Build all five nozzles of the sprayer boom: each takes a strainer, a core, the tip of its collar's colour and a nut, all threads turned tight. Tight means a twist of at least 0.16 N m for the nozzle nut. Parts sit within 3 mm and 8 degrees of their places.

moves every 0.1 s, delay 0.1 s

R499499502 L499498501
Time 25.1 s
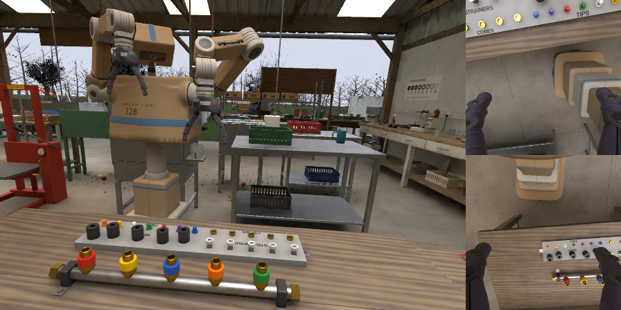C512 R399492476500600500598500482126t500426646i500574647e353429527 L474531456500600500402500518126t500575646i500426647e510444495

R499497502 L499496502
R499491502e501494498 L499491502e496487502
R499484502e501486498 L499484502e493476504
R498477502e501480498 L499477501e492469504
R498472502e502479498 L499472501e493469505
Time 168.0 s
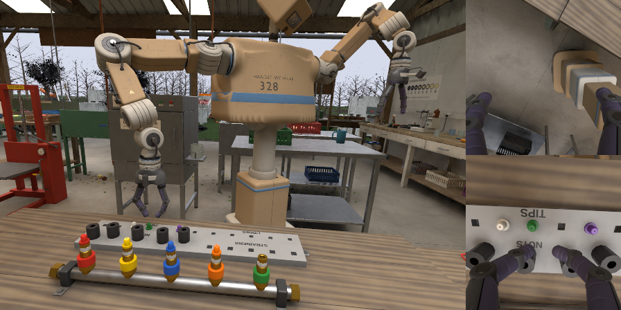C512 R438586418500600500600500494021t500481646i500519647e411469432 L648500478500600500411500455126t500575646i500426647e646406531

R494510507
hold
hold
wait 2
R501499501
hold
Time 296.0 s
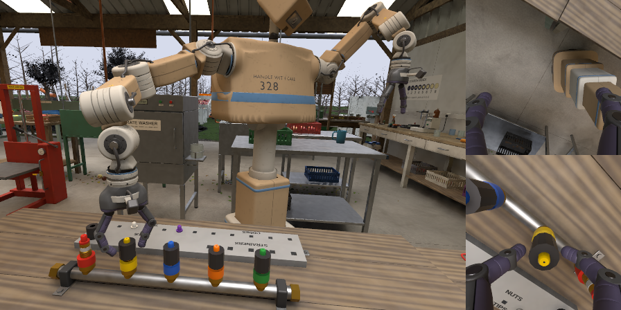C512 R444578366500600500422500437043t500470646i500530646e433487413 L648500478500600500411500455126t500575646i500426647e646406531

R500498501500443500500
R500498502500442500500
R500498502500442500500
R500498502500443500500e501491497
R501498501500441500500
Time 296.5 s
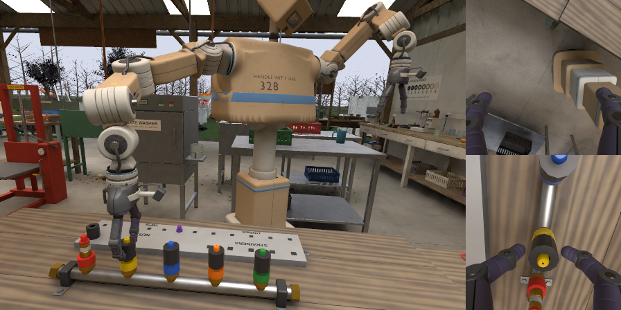C512 R444578366500600500524500403044t500469646i500530646e433483412 L648500478500600500411500455126t500575646i500426647e646406531

R501498501500442500500
R501498502500442500500
R500498502500442500500
R500498502500442500500
R500499501500441500500
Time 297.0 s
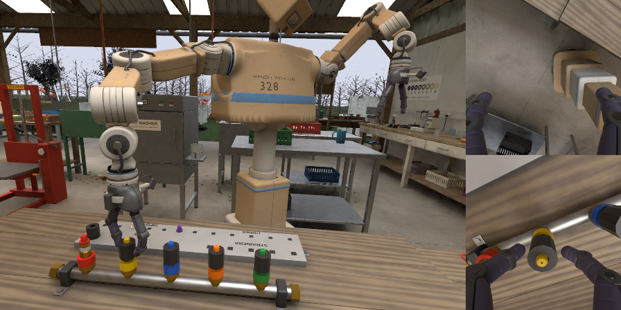C512 R444578366500600501592500461044t500469646i500530646e433481411 L648500478500600500411500455126t500575646i500426647e646406531

R500498501500442500500
R501498501500443500500
R500498502500442500500
R500498502500443500500
R500498502499443500500
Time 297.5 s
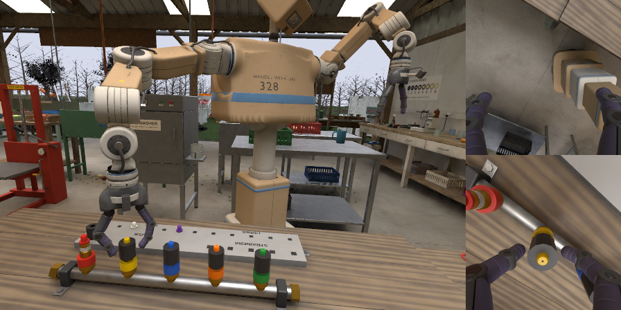C512 R444578365500600501579500561044t500469646i500530646e434479410 L648500478500600500411500455126t500575646i500426647e646406531

R501498502500441500500
R501498502500443500500
R501498501500442500500e504492496
R500498501500443500500
R500498501500442500500
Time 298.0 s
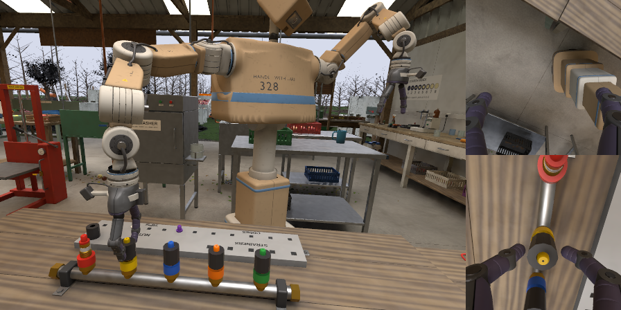C512 R444578366500600500488500599044t500469646i500530646e434476409 L648500478500600500411500455126t500575646i500426647e646406531

R500498502500441500500
R500498502500442500500
R500498502500442500500
R501498501500442499500
R500499501500442500500
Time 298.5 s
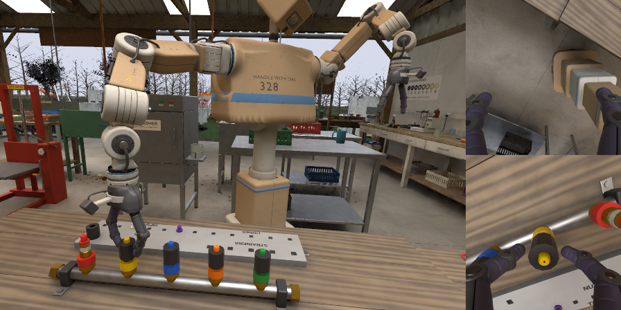C512 R444578366499600500408499539044t500469646i500530646e435473408 L648500478500600500411500455126t500575646i500426647e646406531

R500499501500446500500
R501498501499453500500
R500498502500468500500
R500498502500486500500
R500498502500496500500
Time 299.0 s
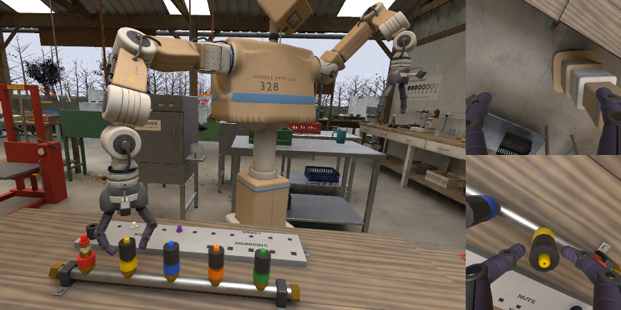C512 R444578365500600500410500456044t500469646i500530646e436471407 L648500478500600500411500455126t500575646i500426647e646406531

hold
Rt500505500i500496500
hold
Rt500505500i500496500
Rt500505500i500496500
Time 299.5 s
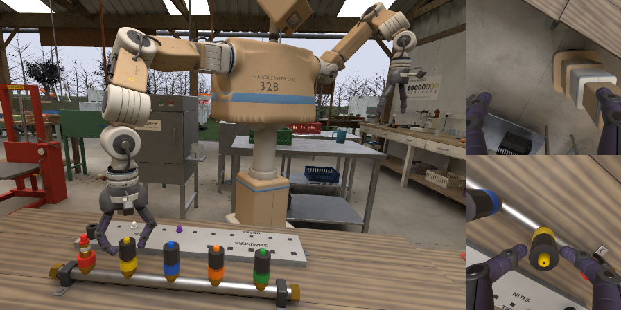C512 R444578366500600500412500453038t500473646i500528646e436471407 L648500478500600500411500455126t500575646i500426647e646406531

Rt500505500i500496500
Rt500502500i500496500
Rt500506498i500491498
Rt500518493i500475490
Rt500528487i500461480
Rt500530485i500458477
R501498501500508500500t500528487i500461480
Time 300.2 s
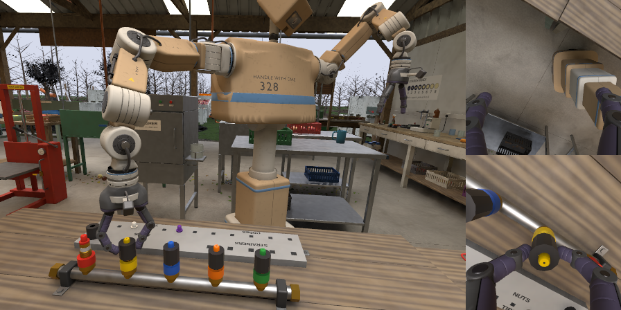C512 R444578366500600500412500453028t500478646i500523646e436471407 L648500478500600500411500455126t500575646i500426647e646406531

R501498501500523500500t500522491i500469487
R500497501500538500500
R500498501499549500500i500468486
R500498502499555500500t500523490
R500498502500558500500t500525489i500465483e501503501
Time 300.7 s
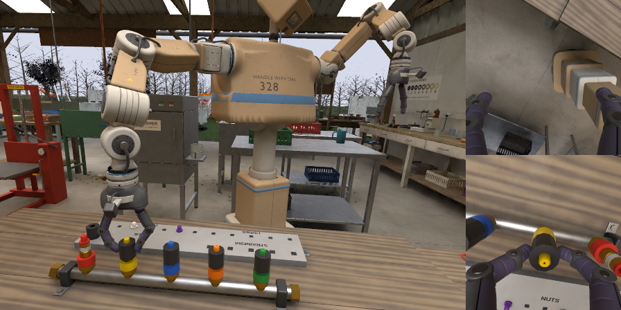C512 R444578365500600500400500510028t500478645i500523646e435473408 L648500478500600500411500455126t500575646i500426647e646406531

R500498502500558500500t500527487i500462480
R500498502500558500500t500530485i500458477
R500498502500557500500
R500498502500557500500
R500498502500559500500
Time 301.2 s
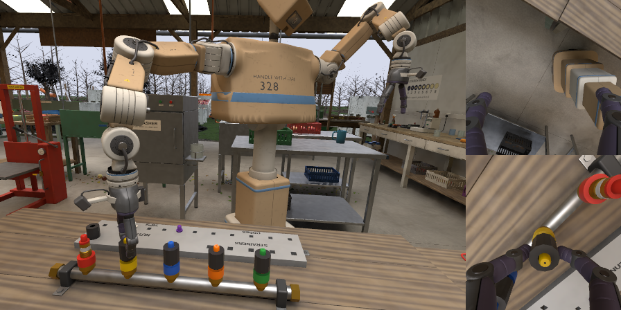C512 R444578365500600500449500586027t500478645i500523646e435475408 L648500478500600500411500455126t500575646i500426647e646406531

R500498503500559500500
R501498503500559500500
R501498503500558500500
R501498503500557500500
R501498503500558500500
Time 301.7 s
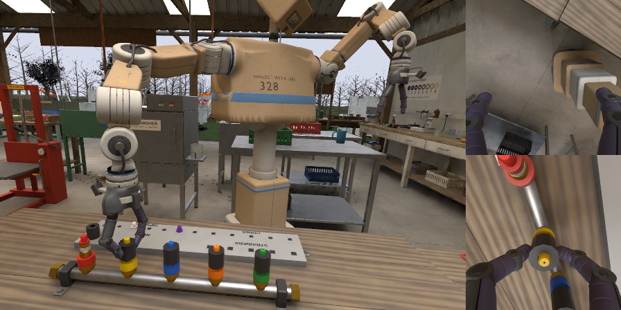C512 R443578365500600500549500587027t500478645i500522646e434478410 L648500478500600500411500455126t500575646i500426647e646406531

R501498503500558500500
R501498503500557500500
R501498502500558500500
R502498502500557500500e503503500
R502498502500559500500
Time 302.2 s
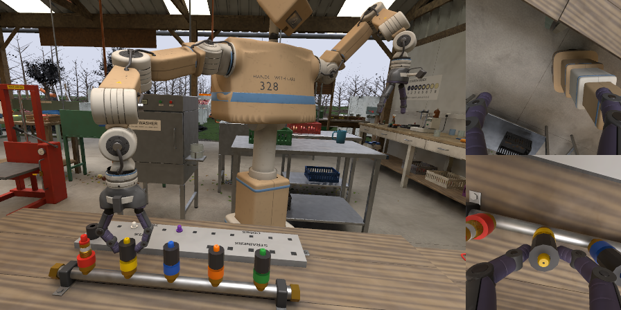C512 R443579365500600500600500503027t500478645i500522646e433481411 L648500478500600500411500455126t500575646i500426647e646406531

R502498502500558499500
R502498502500557499500
R502498502500557500500
R502498502500558500500
R502498502500559500500
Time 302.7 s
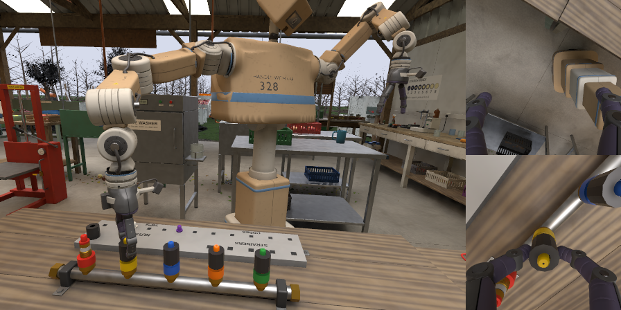C512 R443579366500600500543500410027t500478645i500522646e433484412 L648500478500600500411500455126t500575646i500426647e646406531

R502498502500557500500
R502498501500558500500
R501498501500557500500
R501498501499559500500e502504499
R501498501499553500500
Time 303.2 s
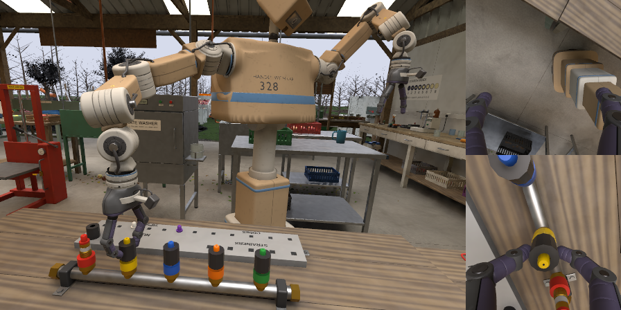C512 R443579366500600500452500412027t500478645i500522646e434486413 L648500478500600500411500455126t500575646i500426647e646406531

R501498501500545500500
R500498502500533500500
R500498502500517500500
hold
hold
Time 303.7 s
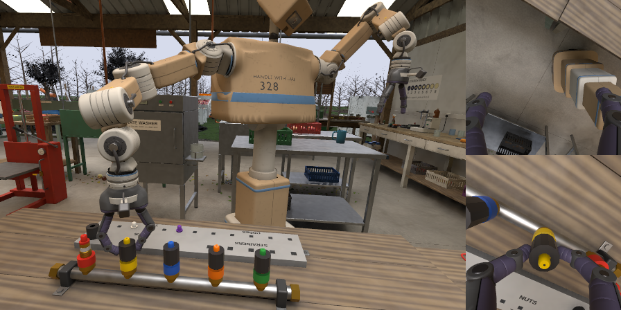C512 R444579366500600500407500462027t500479645i500522646e434488413 L648500478500600500411500455126t500575646i500426647e646406531

Rt500523491i500467485
Rt500508498i500488497
Rt500499500i500501500
Rt500497500i500503500
Rt500496500i500504500
Rt500494500i500506500
Rt500494500i500504500
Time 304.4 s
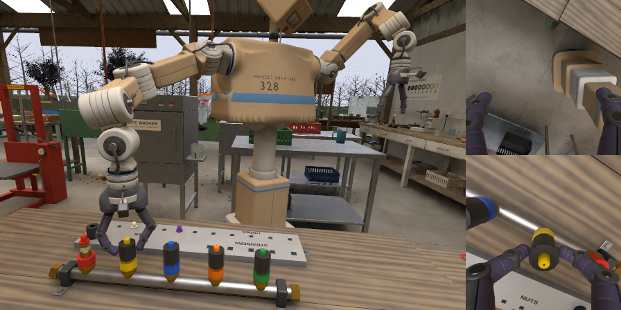C512 R444579366500600500407500462035t500474646i500526646e434488413 L648500478500600500411500455126t500575646i500426647e646406531

hold
Rt500499500
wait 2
R498488504500486500500
R494477507500470500500
R484475516499456500500
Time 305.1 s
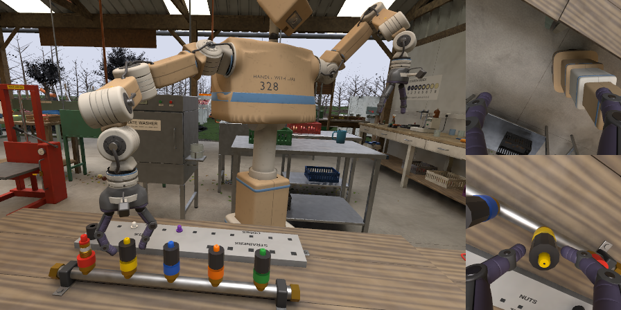C512 R443577366500600500410500456043t500470646i500530646e433487414 L648500478500600500411500455126t500575646i500426647e646406531

R473479525500446500500
R466488532500440500500
R465496533500439500500
R466503533500440500500
R466507532501441500500
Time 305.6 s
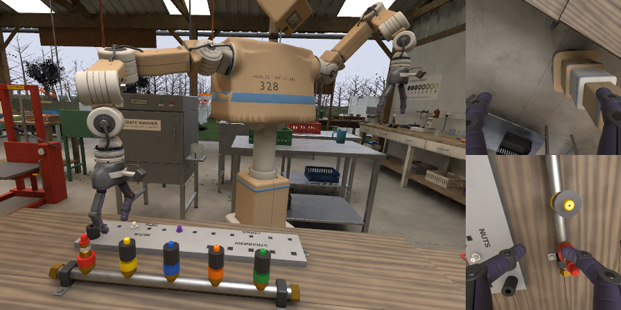C512 R428570380500600499494499400043t500470646i500530646e415472426 L648500478500600500411500455126t500575646i500426647e646406531

R466509532501440500500
R466511531500440499500
R466513531500440499500
R467515531500439500500
R469517529499440500500
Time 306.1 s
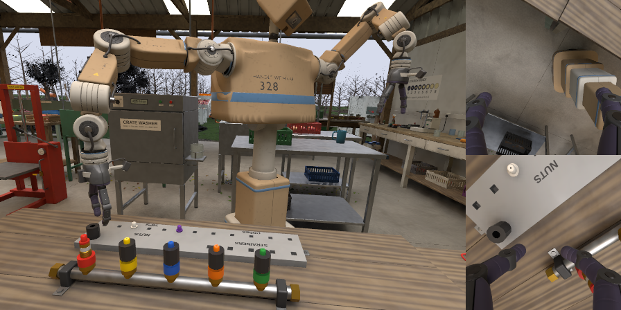C512 R412576394501600500580500439043t500470646i500530646e411465432 L648500478500600500411500455126t500575646i500426647e646406531

R470518527499443500500
R476518522499451500500
R485515515500464501500
R493509509500479501500
R498502504
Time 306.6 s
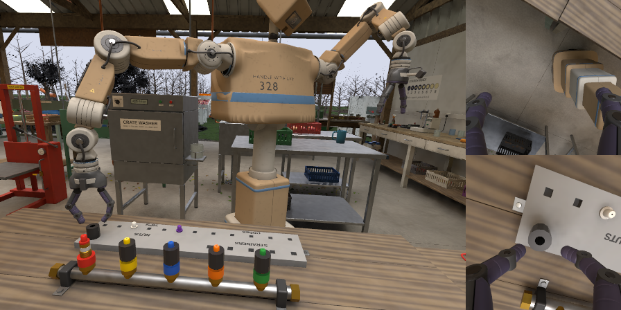C512 R399586406501600501596499526043t500470646i500530646e410467433 L648500478500600500411500455126t500575646i500426647e646406531

hold
hold
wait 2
R500499500
hold
hold
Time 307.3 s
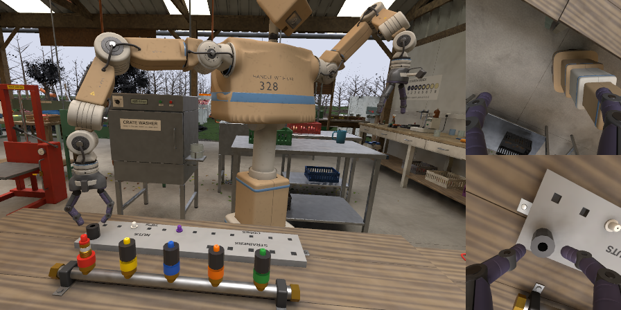C512 R398587407500600501595500532043t500470646i500530646e410468433 L648500478500600500411500455126t500575646i500426647e646406531

hold
R500501501
R500504500
R501507501
R501508501
R500509501
